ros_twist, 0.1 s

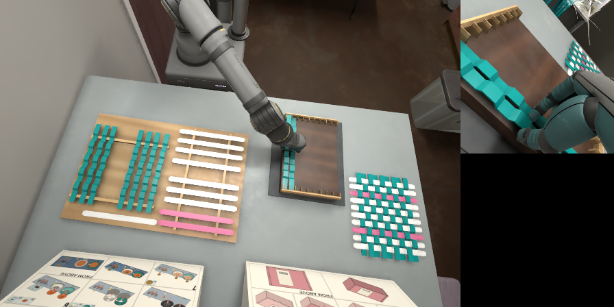R 442 358 44, 0 0 -100, 5 100 0, 5, tips 13 26 104, 13 51 105, 6 37 61. Base. Camera 708 170 690, -33 1 -94, -10 99 5

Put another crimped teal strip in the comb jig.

twist: {linear: {x: 0.000, y: 0.000, z: 0.000}, angular: {x: 0.00, y: 0.00, z: 0.00}}
gripper: {position: 0.004}
thumb: {thumb_x: 0.000, thumb_y: 0.000, thumb_z: 0.000}
index: {index_x: 0.001, index_y: 0.019, index_z: 0.015}
middle: {middle_x: 0.000, middle_y: 0.000, middle_z: 0.000}
cmd_vel: {linear: {x: 0.000, y: 0.000}, angular: {z: 0.00}}
